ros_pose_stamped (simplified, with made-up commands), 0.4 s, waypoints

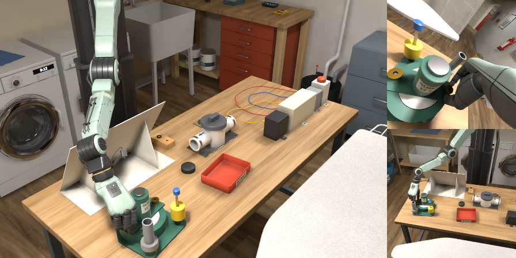R 726 -266 923, -4 0 -100, 99 14 -4, 16, tips 19 32 148, 20 81 150, 8 53 88, -14 49 79. Base. Camera 1600 -531 1819, -73 43 -53, 51 86 -1
pose: {position: {x: 0.7259, y: -0.2661, z: 0.9234}, orientation: {x: -0.657, y: -0.754, z: 0.014, w: 0.013}}
gripper: {position: 0.0155}
thumb: {thumb_x: 0.0190, thumb_y: 0.0322, thumb_z: 0.1484}
index: {index_x: 0.0202, index_y: 0.0806, index_z: 0.1504}
middle: {middle_x: 0.0083, middle_y: 0.0531, middle_z: 0.0876}
ring: {ring_x: -0.0136, ring_y: 0.0486, ring_z: 0.0786}
base: {forward: 0.0000, left: 0.0000, turn_left: 0.000}

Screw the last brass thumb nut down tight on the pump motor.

pose: {position: {x: 0.7269, y: -0.2644, z: 0.9234}, orientation: {x: -0.602, y: -0.798, z: 0.014, w: 0.007}}
gripper: {position: 0.0182}
thumb: {thumb_x: 0.0195, thumb_y: 0.0308, thumb_z: 0.1488}
index: {index_x: 0.0200, index_y: 0.0819, index_z: 0.1499}
middle: {middle_x: 0.0083, middle_y: 0.0531, middle_z: 0.0893}
ring: {ring_x: -0.0136, ring_y: 0.0486, ring_z: 0.0788}
base: {forward: 0.0000, left: 0.0000, turn_left: -0.001}
